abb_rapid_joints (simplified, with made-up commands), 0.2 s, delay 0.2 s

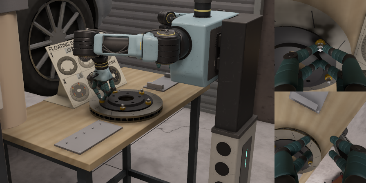R joints 62 74 -60 137 -88 94 34, 332 -225 1008, -4 10 -99, -89 -45 -1, 39, tips 19 -28 131, 19 28 131, -19 27 131, -19 -28 131. L joints 92 27 -108 93 94 -68 -119, 475 60 912, -1 -10 -99, 100 -6 0, 6, tips 18 11 130, 19 -11 130, -19 -6 128, -19 4 128. Torso joints 734. Base. Camera -565 1375 1546, 52 -78 -35, -84 -55 0
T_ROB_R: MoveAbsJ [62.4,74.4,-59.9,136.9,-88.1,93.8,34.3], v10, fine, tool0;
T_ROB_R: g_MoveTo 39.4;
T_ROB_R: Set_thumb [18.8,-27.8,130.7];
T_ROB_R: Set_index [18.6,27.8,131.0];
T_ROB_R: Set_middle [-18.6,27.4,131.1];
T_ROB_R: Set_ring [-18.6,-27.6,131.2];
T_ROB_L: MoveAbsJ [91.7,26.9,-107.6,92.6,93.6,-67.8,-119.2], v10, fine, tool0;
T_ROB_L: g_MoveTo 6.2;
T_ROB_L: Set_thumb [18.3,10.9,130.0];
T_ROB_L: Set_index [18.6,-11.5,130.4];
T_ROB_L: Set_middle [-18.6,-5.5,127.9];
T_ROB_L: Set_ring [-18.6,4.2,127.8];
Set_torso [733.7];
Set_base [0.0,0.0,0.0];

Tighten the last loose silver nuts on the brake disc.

T_ROB_R: MoveAbsJ [62.3,74.4,-59.9,137.0,-88.1,93.7,34.3], v10, fine, tool0;
T_ROB_R: g_MoveTo 39.6;
T_ROB_R: Set_thumb [18.7,-28.5,130.6];
T_ROB_R: Set_index [18.6,28.4,131.0];
T_ROB_R: Set_middle [-18.6,27.5,131.0];
T_ROB_R: Set_ring [-18.6,-27.9,131.2];
T_ROB_L: MoveAbsJ [90.1,26.6,-105.6,91.5,95.1,-71.6,-152.3], v40, fine, tool0;
T_ROB_L: g_MoveTo 0.0;
T_ROB_L: Set_thumb [18.3,-11.4,117.5];
T_ROB_L: Set_index [18.6,22.1,107.8];
T_ROB_L: Set_middle [-18.6,21.5,108.9];
T_ROB_L: Set_ring [-18.6,-22.7,108.4];
Set_base [-0.1,-0.1,0.0];
